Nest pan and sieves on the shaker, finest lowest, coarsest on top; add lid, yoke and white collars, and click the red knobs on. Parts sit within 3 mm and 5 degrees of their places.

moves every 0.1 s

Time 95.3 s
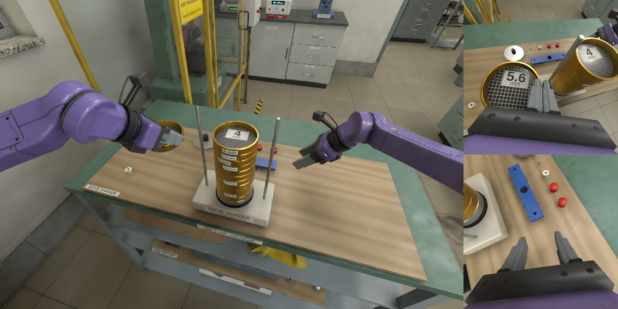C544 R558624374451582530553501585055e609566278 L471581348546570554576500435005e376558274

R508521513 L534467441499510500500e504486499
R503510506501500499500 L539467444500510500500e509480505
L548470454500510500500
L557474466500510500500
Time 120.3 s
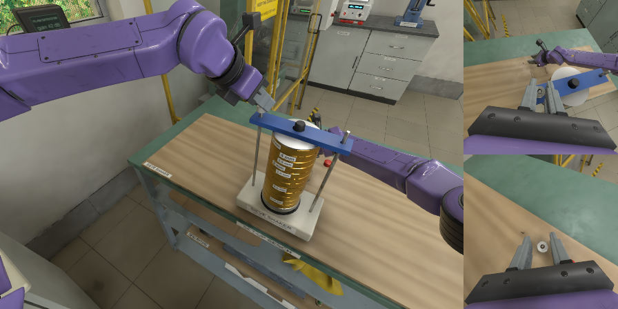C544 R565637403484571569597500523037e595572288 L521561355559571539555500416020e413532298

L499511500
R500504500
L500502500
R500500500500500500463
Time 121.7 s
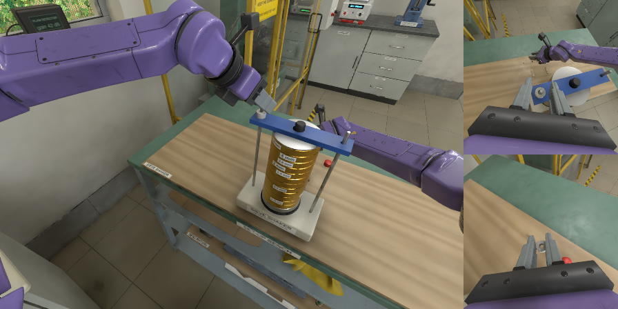C544 R565625401485570569598500522021e597566286 L520559355559571539555500417036e413532297

R498430476500504500500 L454479488500493500500
R498429474499504500500 L436491489500491500500
R497428474499504500500 L426498493500490500500
R497428474499504500500 L424502496500490500500
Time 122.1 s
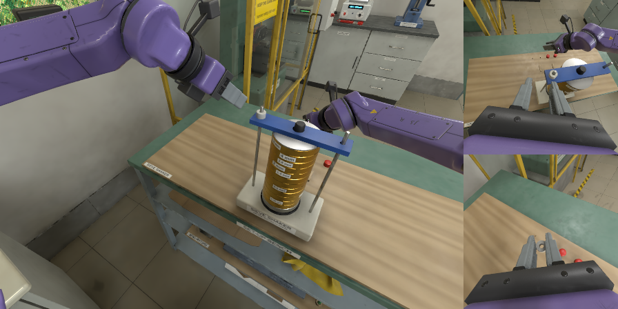C544 R564603393488570570598500517021e602551279 L501556352555570545563500422036e401533290

R498429473499504500500 L427504498500491501500
R498430470500504500500 L440504498499492501500
R498432467500505500500 L455503499499494501500
R497435461500506500500 L472503499
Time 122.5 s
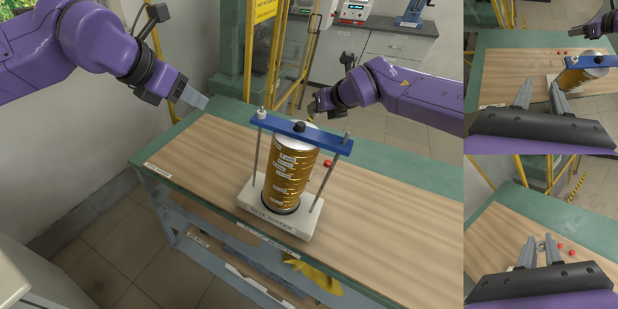C544 R563581384491570571599500513021e604540271 L483557352552570549569500428036e388541282

R497440455499507500500
R496446448499508500500e504467459
R495453442499509500500
R495462436499510500500
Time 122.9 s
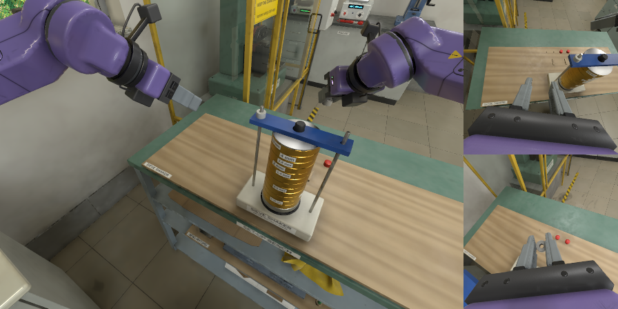C544 R562564368497570571600500504021e605529258 L480557352551571549570500428036e386542280

R494470431499510500500
R494479429499511500500e512487455
R495487432499511499500e516498464
R496493443499509499500e517506476
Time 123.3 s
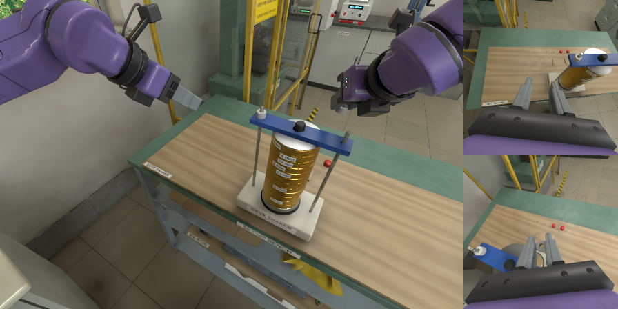C544 R559557347505570571600500493021e609525244 L480557352551571549570500428036e386542280

R497497458499507500500e515509487
R499499475e511509495
R499500487e507507500
Re504505502
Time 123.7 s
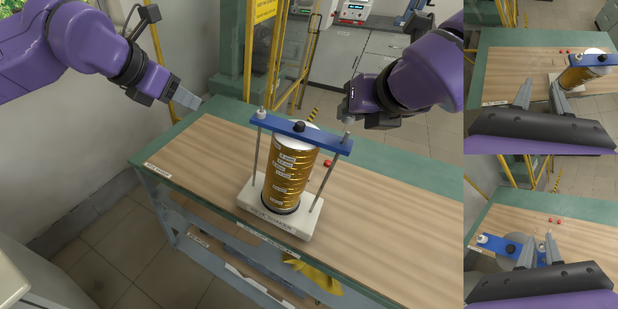C544 R559556338508571570599500489021e613527241 L480557352551571549570500428036e386542280

hold
R500500499
hold
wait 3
R498501492e503504499
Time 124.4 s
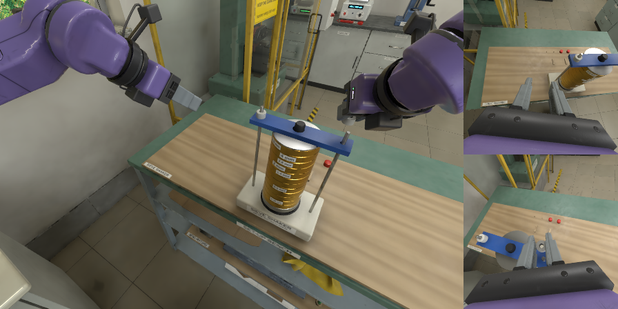C544 R559556338508571570599500488021e614528241 L480557352551571549570500428036e386542280

R496501484e506507498
R496502482e507507497
R497502485e505505497
R498504491
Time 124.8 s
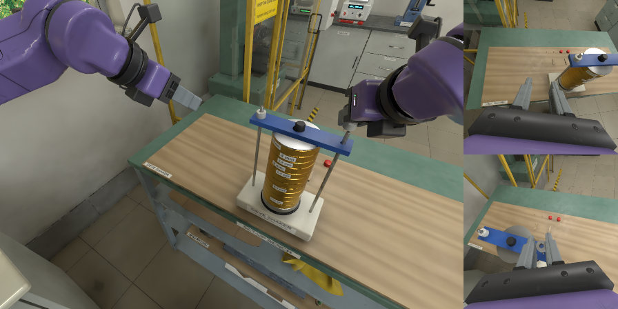C544 R558557333508570570599500488021e616530240 L480557352551571549570500428036e386542280

R499507496
R499513499
R500518500
R500520499
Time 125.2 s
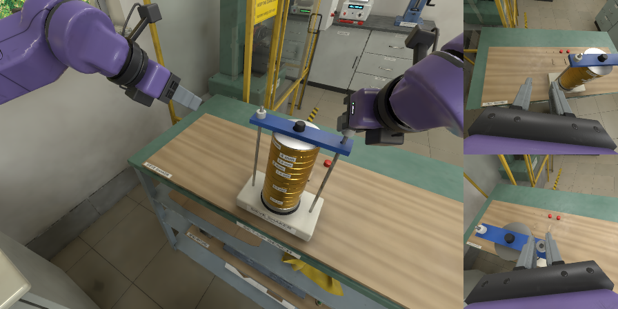C544 R557560332509570570599500488021e616531240 L480557352551571549570500428036e386542280

R500518500
R500512500
hold
hold
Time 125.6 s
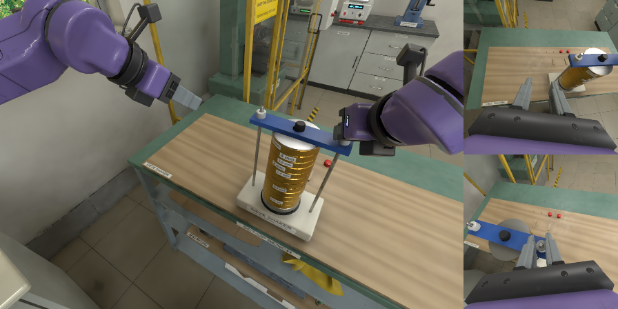C544 R557564332508571570599500488021e617532240 L480557352551571549570500428036e386542280

hold
hold
R500500500500500500515
hold
hold
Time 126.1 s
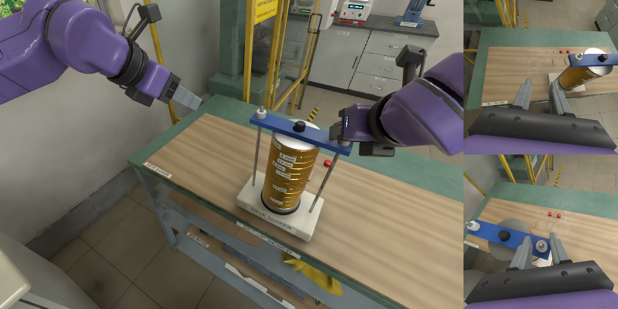C544 R557564332508571570599500488036e617532240 L480557352551571549570500428036e386542280

hold
R500492500
R500478500
R503471511500499499500
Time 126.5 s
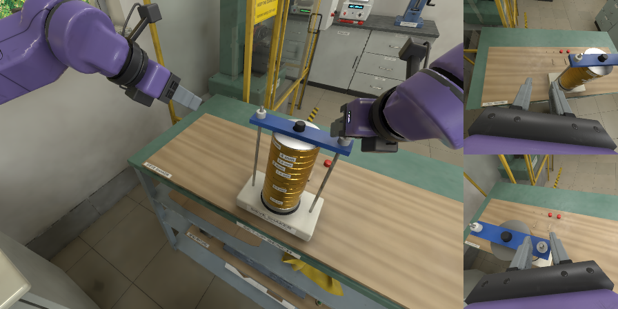C544 R557561332508571570599500488036e617532240 L480557352551571549570500428036e386542280

R509474530500498500500
R515489548500496500503
R520505561500495500500
R522521565500494500500
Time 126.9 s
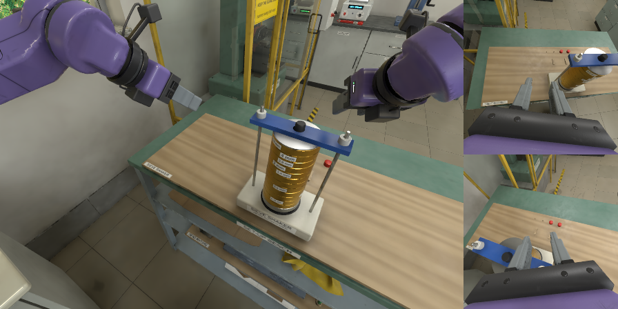C544 R562558347505571570600500493039e615531245 L480557352551571549570500428036e386542280

R521533563501494500500
R519542558501495500500
R517550553501495500500
R516556548501496500500
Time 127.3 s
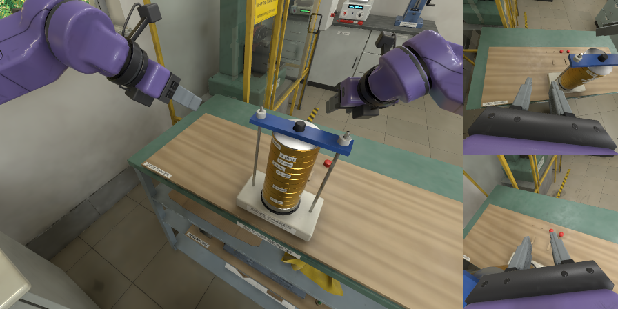C544 R568570365501571570600500498039e614536256 L480557352551571549570500428036e386542280

R515562544501496500500
R513566539501497500500
R512568535501497500500
R511569533501497500500
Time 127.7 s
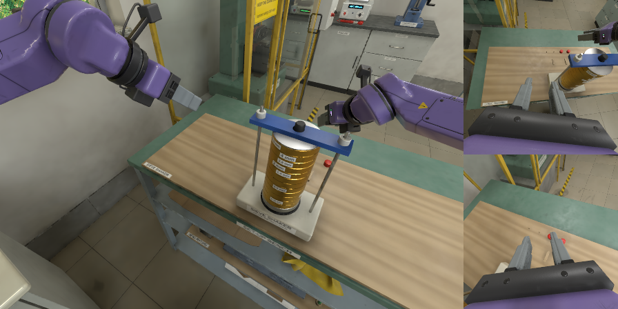C544 R572590377499571570600500502039e613545264 L480557352551571549570500428036e386542280

R510569532501497500500
R510570531501497500500
R510570531500497500500
R510569530500497500500
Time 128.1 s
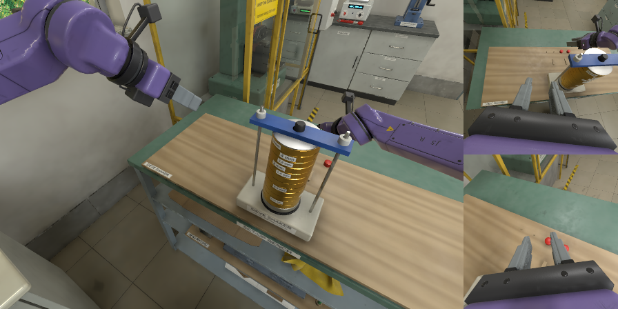C544 R576612388497571570600500505039e611555273 L480557352551571549570500428036e386542280

R510567529501497500500
R508560523
R505549516
R503534509
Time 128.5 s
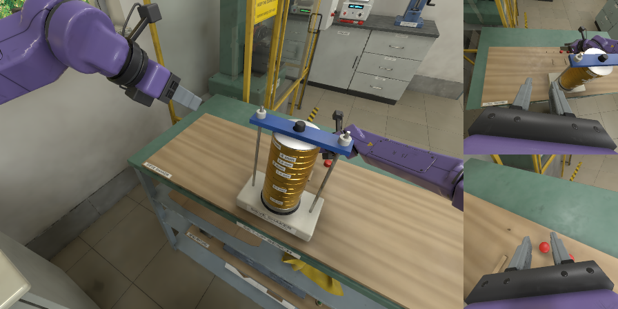C544 R578630395495571570600500507039e607565279 L480557352551571549570500428036e386542280

hold
hold
R500503500
hold
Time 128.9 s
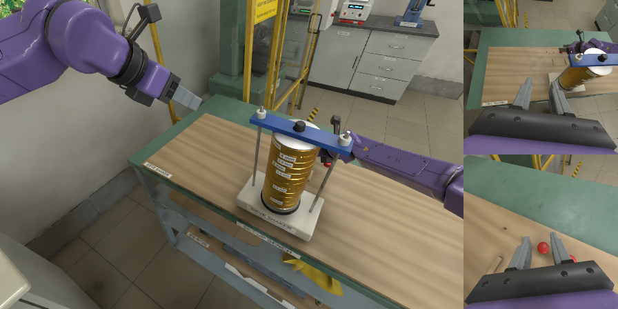C544 R578633395495570571600499507039e606568281 L480557352551571549570500428036e386542280

hold
hold
R500508500
R500515500
R500519500
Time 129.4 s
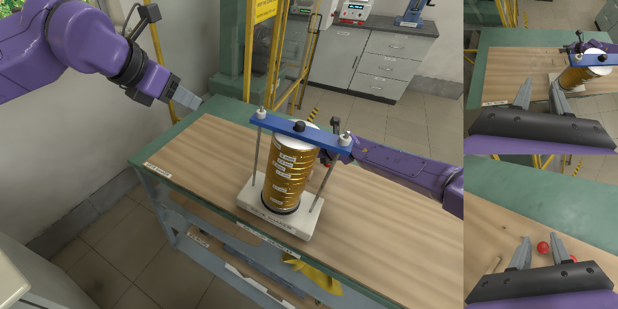C544 R578635395495570571600499507039e606569281 L480557352551571549570500428036e386542280

R500516500
R500510500
R500505500
hold
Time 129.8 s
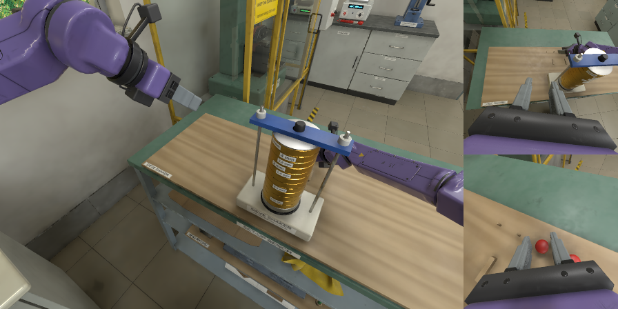C544 R578639395495570571600499507039e605571282 L480557352551571549570500428036e386542280

R500501500500499500461
hold
hold
hold
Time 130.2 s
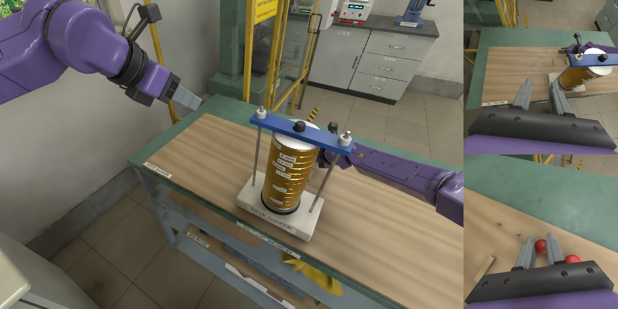C544 R578639396495570571600499508025e605571282 L480557352551571549570500428036e386542280

hold
hold
R500485499
R499469499
R494450496500501500500
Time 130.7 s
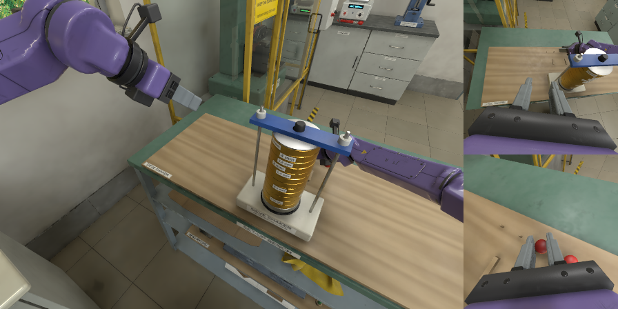C544 R578634395495570571600500508025e606570281 L480557352551571549570500428036e386542280

R487438492
R482432489499502500500
R479429488499502500500
R478428487499503500500
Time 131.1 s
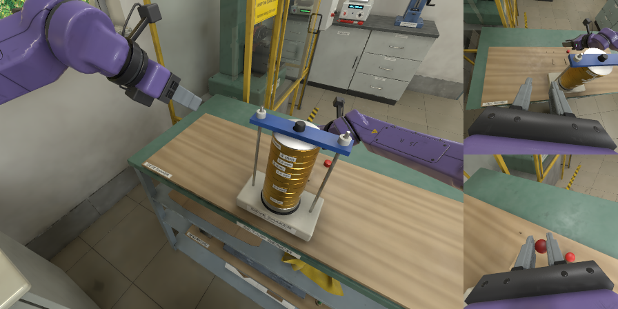C544 R573613392496570571600500506025e607559278 L480557352551571549570500428036e386542280

R478428487
R478428486500502500500
R476428485500502500500
R474429484500503500500
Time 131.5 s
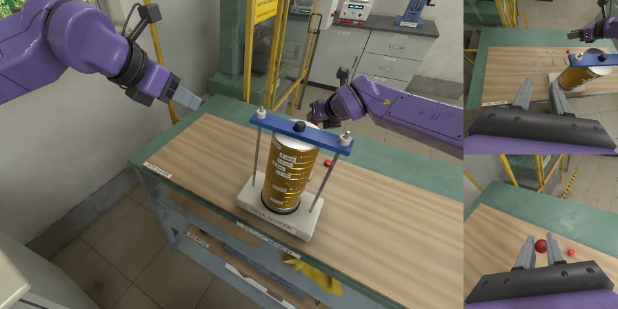C544 R566591388498570571600500503025e605548275 L480557352551571549570500428036e386542280

R470431482
R465435479499503500500
R460440476500504500500
R455447473500505500500
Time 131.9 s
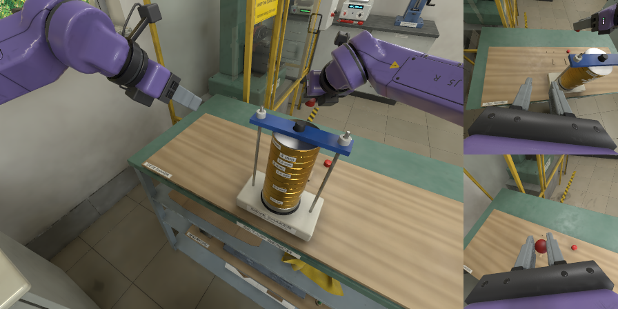C544 R555570382500571571600500500025e600538272 L480557352551571549570500428036e386542280

R450454470500505500500
R445462467500505500500
R441470465499506500500
R440479464499506500500
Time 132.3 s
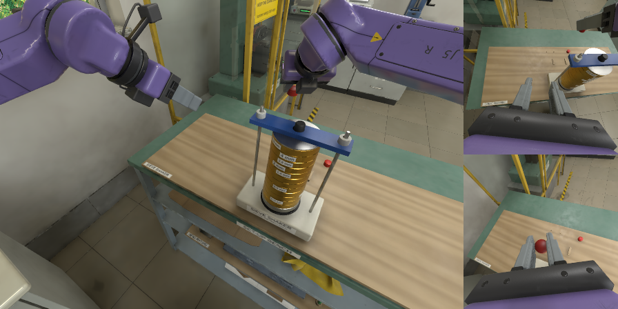C544 R537558372505571571600500494025e591528270 L480557352551571549570500428036e386542280

R442486465500506500500
R452493470500505499500
R464497478
R479499486
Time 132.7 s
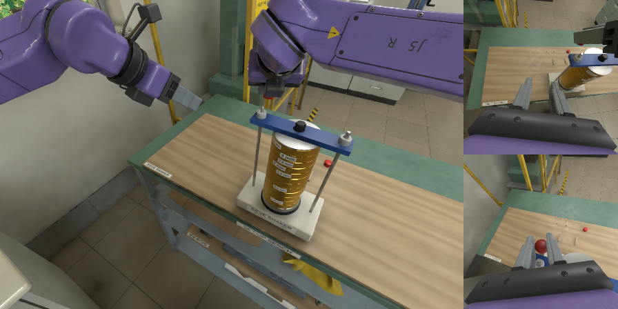C544 R523556363509571570599499489025e582523269 L480557352551571549570500428036e386542280

R489500493
hold
hold
hold
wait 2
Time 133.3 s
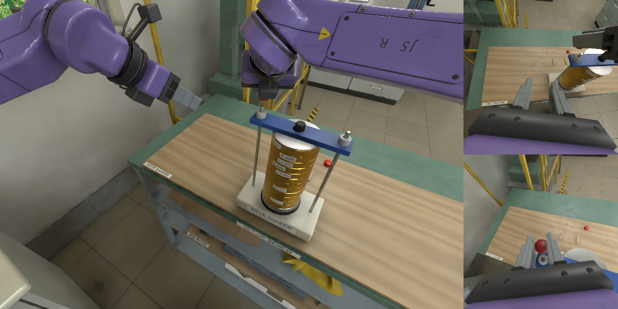C544 R521556362509571570599499488025e580522269 L480557352551571549570500428036e386542280

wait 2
R498500492
R496501484
R495501481
R496503484
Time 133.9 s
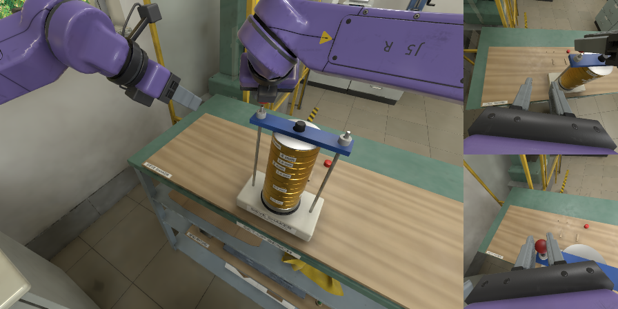C544 R520556359509571570599499489025e580521267 L480557352551571549570500428036e386542280

R498504490
R499507496
R500510499
R500513500
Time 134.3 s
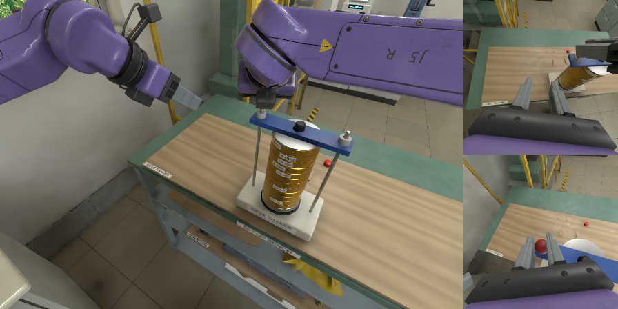C544 R519558356509571570599499488025e581521267 L480557352551571549570500428036e386542280

R500515500
R500516500
R500511500
hold
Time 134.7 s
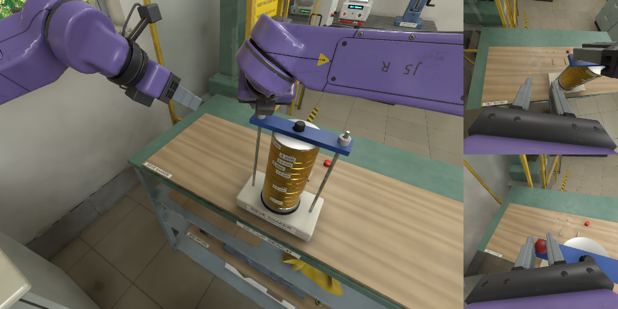C543 R519561357509570571599499488025e582521268 L480557352551571549570500428036e386542281

hold
hold
R499505500
R499501500
R499499500
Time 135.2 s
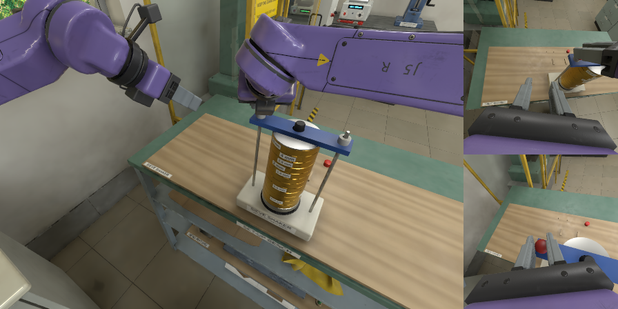C544 R519561356509570571599499488025e582521268 L480557352551571549570500428036e386542280

R499498500
hold
hold
hold
R499499500500500501514
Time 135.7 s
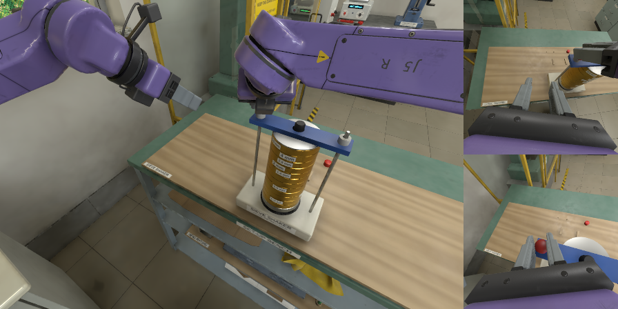C544 R519561356509571570599499488025e581521267 L480557352551571549570500428036e386542280

R500497501
R502487501
R508477504
R525475511500498500500
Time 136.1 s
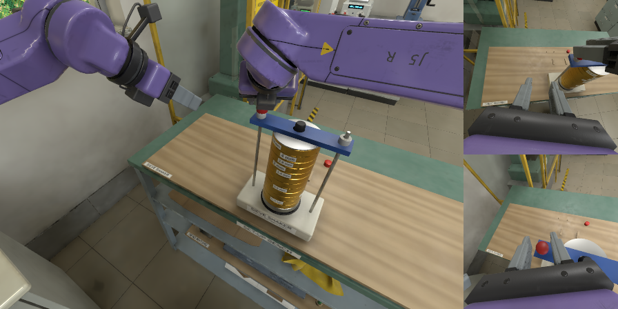C544 R520557357508571570599500488039e582521267 L480557352551571549570500428036e386542280

R544482519500497500500
R559494525500495500500
R565505529500495500500
R566517529500495500500
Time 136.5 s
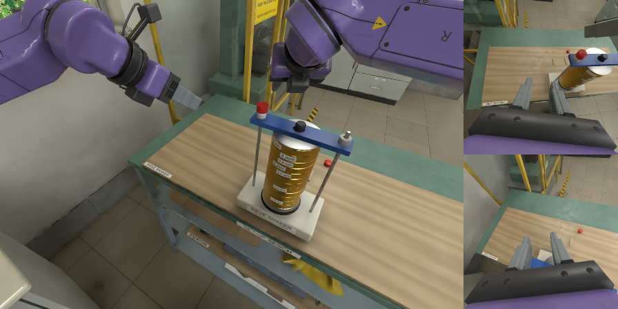C544 R535554363505571570600500492039e591524266 L480557352551571549570500428036e386542280

R563526528500495500500
R558536526500496500500
R554543524501496500500
R549551522501496500500
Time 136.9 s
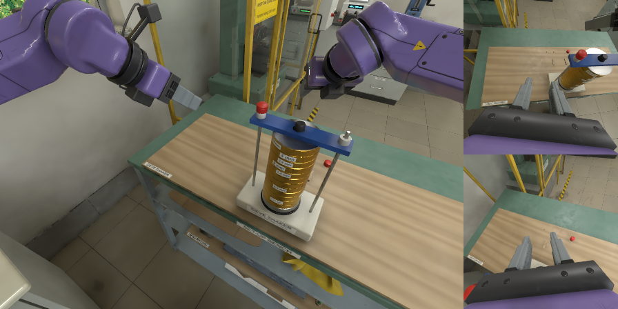C544 R554563372502571570600500498039e602532266 L480557352551571549570500428036e386542280

R545557519
R540561517500497500500
R537563515
R534565515500497500500
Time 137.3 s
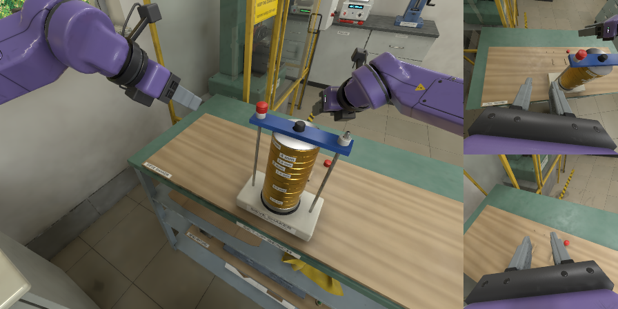C544 R567582377499571571600500501039e610542266 L480557352551571549570500428036e386542280

R533566514
R533567514500497500500
R533566514
R532566514500497500500
